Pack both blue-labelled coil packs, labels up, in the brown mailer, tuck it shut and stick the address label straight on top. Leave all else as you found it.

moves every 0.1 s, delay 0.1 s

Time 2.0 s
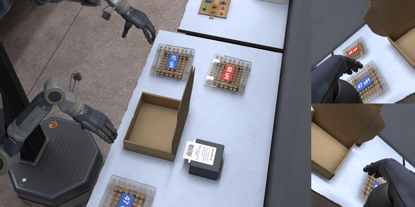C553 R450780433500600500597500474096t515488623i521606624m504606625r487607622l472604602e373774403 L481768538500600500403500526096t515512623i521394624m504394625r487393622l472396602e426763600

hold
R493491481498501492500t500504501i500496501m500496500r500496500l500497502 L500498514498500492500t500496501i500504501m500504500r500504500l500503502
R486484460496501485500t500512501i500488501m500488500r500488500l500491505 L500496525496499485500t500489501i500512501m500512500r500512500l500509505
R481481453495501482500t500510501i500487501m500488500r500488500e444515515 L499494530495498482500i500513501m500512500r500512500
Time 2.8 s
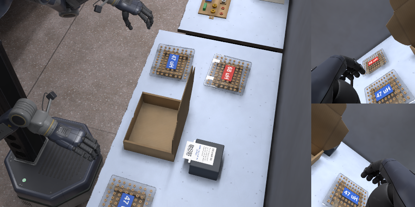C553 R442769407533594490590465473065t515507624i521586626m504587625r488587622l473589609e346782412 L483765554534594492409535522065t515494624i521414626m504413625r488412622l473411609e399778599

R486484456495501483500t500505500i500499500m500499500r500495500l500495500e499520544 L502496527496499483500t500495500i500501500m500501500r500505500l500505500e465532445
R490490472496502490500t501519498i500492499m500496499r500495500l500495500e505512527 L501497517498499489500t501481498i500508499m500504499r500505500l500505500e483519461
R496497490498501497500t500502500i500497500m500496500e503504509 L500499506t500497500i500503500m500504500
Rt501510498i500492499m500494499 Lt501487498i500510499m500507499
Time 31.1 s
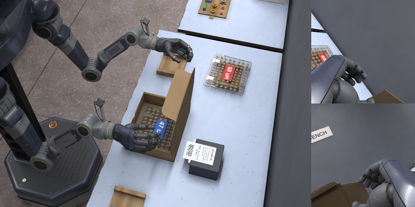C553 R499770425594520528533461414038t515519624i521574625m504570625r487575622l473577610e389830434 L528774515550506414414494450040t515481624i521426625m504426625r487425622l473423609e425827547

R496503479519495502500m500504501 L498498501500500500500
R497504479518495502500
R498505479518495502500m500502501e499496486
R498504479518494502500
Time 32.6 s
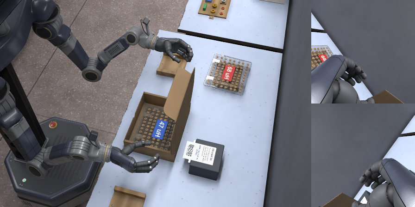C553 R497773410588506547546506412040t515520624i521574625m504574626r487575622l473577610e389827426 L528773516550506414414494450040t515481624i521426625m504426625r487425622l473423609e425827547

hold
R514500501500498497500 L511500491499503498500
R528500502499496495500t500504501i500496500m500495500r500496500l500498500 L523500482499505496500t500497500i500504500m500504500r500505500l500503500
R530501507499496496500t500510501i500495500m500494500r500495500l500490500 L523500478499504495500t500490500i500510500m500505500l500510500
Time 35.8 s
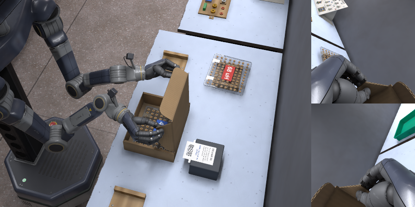C553 R504774432600503497497501400000t516542624i521555625m505556626r488558621l473564609e398827453 L522774494586503449449499414000t516460623i521447625m505446625r487441621l472439609e412826521

R483509513502496504500 L479509498501504504500
R482511512502496504500m500492496r500501500 L479511499501503504500
R482513512501497504500 L479513500501503504500
R481517511501498504500 L478517501501503504500
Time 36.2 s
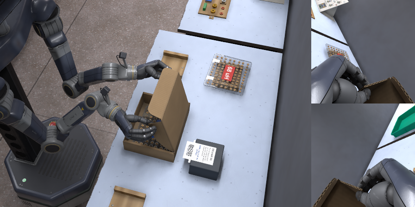C553 R497777436600509502502503400000t515541624i521555625m504556626r488559621l473564609e393830454 L514777493583508445445497417000t515461623i521448625m504446625r487441621l472439609e407829524

R480520510501498504500 L478520502501502504500
R481522509501499503500 L480522503501501503500
R483523508501499503500 L482523503501500503500
R485523507500500503500 L485523503
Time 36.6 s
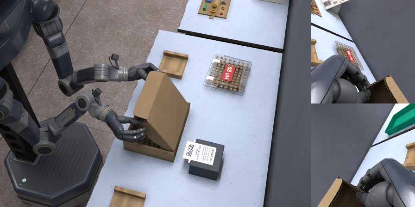C553 R488785440599513504503505400000t515541624i521555625m504556626r488559621l473564609e383834454 L504785495581513443443495418000t515462623i521448625m504446625r487441621l472439609e400834531

R487522505 L487522503501499502500
R490521504501501502500 L489521503
R492519503t501507498i500496499m501494497 L492519502501499501500
R495512502500500501500t500502499i500499500m500498499 L495512501t502491497i500506498
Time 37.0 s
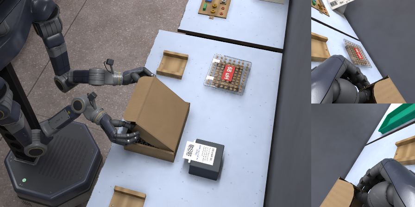C553 R482793441599515503502505400000t515541624i521555624m504556626r488559621l473564609e374837453 L499794497582515445445495417000t514462623i521448625m504446625r487441621l472439609e394836539

Rt500499500i500501500m500501500r500501500l500501500
R500502502t500498500i500503500m500502500r500503500l500503500
Rt500497500i500504500m500503500r500504500l500504500
Rt500496500i500504500m500504500r500505500l500505500
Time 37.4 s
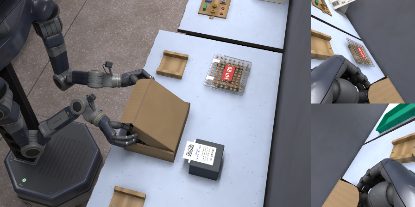C553 R480797441599516502501505400002t515539624i521556625m504557626r488559621l473565609e371837453 L497798498582516446446495416000t515463623i521448625m504447625r487441621l472439609e393837541

Rt500491500i500510500m500509499r500508501l500507500
Rt500492500r500505501l500504500
Ri500505500m500505499r500501501l499500500
Rt500497500i500499501m500500499r500498500l500496500
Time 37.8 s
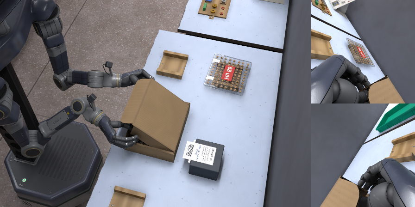C553 R480798442599516502501505400016t515533624i521564625m504564626r488567621l473572609e371837453 L497798498582516446446495416000t515463623i521449625m504447625r487441621l472439609e393837541

R497499500t500494500i500502501m500503500r500502500l500500501
R486496503t500487500i500510500m500510500r500511500l500509500
R474494505
R471492498
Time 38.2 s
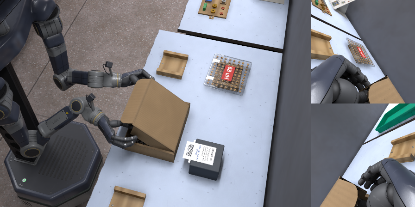C553 R478797442599516502501505400031t514524624i521569626m504570625r488570622l472573610e369838453 L497798498582516446446495416000t515463623i521449625m504447625r487441621l472439609e393837541

R473490488t501498500i500502500r500502500l500501500
R477487478499499501500t501497500i500503500m500503500r500503500l500503500
R482485475497498503500
R489484480494496505500
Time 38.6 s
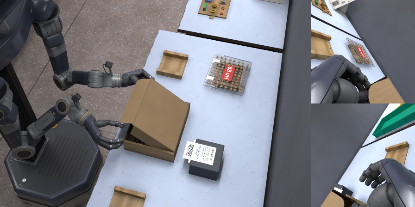C553 R466793438598517503502505400046t515517624i521577625m504577625r488578622l472580609e361838452 L497798498582516446446495416000t515463623i521449625m504447625r487441621l472439609e393837541

R495482489491494507500t500499500
R498480495489492509500
R500480499488491510500
R501480501487491510500
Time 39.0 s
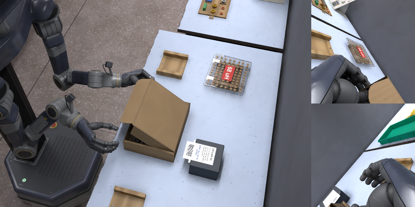C553 R463786432596528509511493401050t515515624i521579625m504579625r488580622l472582609e366838452 L497798498582516446446495416000t515463623i521449625m504447625r487441621l472439609e393837541

R502480501487491510500
R502481502487491510500
R502482503487491510500e539487489
R503483505487491510500e538484488
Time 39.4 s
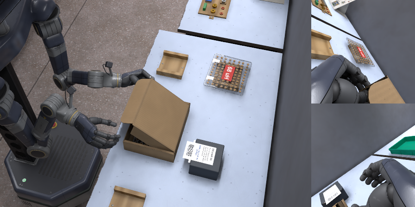C553 R464779432590542514525479405050t515514624i521579625m504579625r488580622l472582609e382835451 L497798498582516446446495416000t515463623i521449625m504447625r487441621l472439609e393837541

R504484507488491510500
R505486510488491510500
R506488512487491510500
R507491515487491510500
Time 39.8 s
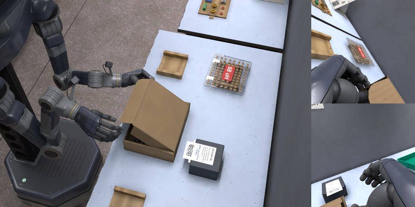C553 R466772436578560516543466417050t515514624i521579625m504579625r488580622l472582609e398827446 L497798498582516446446495416000t515463623i521449625m504447625r487441621l472439609e393837541

R509493518488491510500
R510496522488491510500
R511499526488491510500 Lt502490497i499504498
R513501529488491510500
